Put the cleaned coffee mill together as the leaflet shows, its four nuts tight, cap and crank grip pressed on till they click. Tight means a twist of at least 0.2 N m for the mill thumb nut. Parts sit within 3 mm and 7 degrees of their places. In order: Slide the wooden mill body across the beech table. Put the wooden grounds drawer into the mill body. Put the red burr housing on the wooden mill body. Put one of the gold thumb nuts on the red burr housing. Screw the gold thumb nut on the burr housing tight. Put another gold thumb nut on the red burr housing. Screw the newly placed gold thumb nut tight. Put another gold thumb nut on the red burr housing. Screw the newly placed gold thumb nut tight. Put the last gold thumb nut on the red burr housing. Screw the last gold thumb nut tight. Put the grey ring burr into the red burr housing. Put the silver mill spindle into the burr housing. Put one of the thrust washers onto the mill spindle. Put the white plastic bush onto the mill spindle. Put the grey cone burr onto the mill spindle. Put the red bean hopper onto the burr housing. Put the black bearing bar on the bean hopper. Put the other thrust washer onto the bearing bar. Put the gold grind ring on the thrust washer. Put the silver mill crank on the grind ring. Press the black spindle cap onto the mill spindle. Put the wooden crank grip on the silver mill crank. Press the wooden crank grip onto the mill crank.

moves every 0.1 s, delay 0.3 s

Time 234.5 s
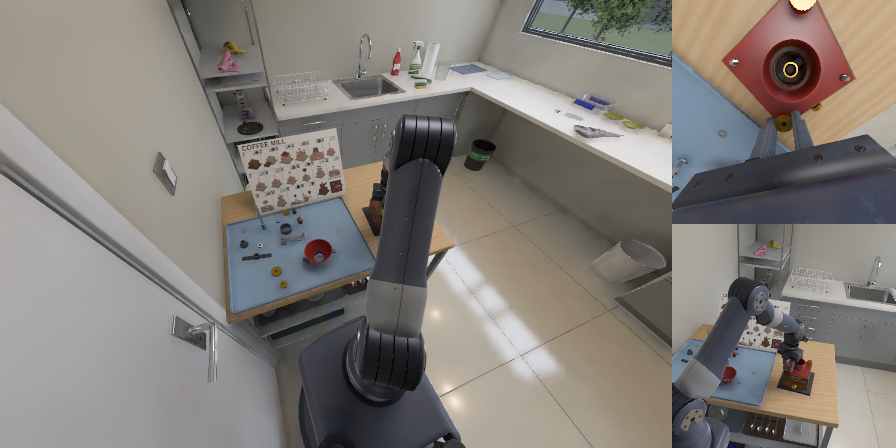C550 R546660398499600500595501468023e536550333

R500500499500555499500
R500500499500554500500
R500500499500555500500
R500500499499554500500
R500500499499555500500
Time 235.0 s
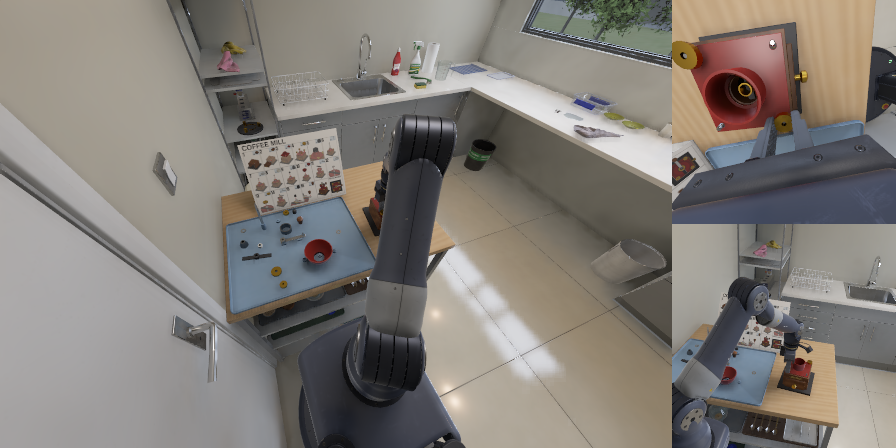C550 R546660398499600501520501402023e536550333

R500500499499555499500
R500500499499555499500
R500500499500554500500
R500500499500555500500
R500500499500547500510
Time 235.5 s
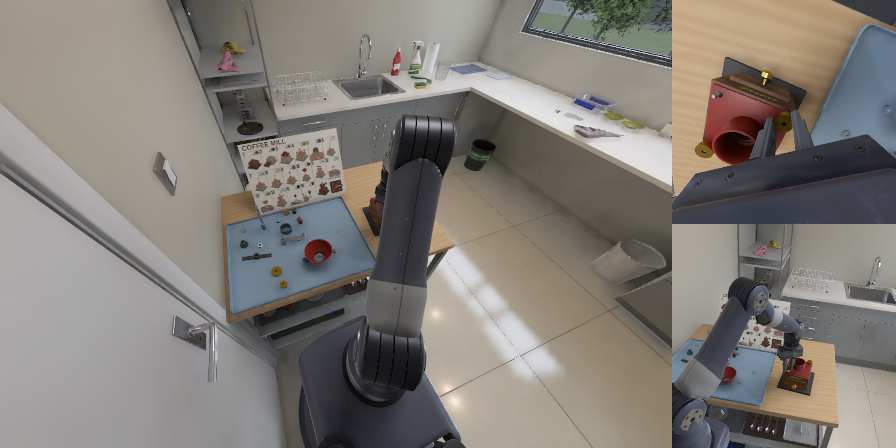C550 R546660398499600500426500433023e536550333

R500500499500508500500
R500499500500467500500
R500499500500449500500
R500499499500446500500
R500499499500445500500
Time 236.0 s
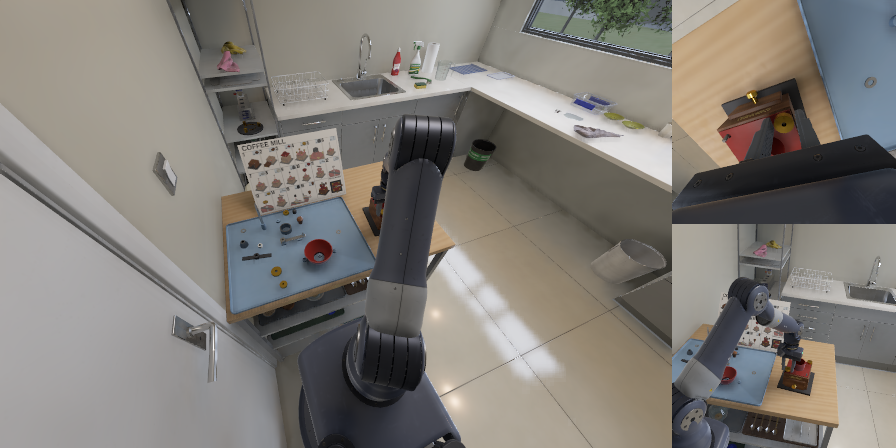C550 R546660398499600500407499462033e536550333

R500499499500446501500
R500499499500446501500
R501500499501446501500
R500500499501446500500
R500499499500446500500
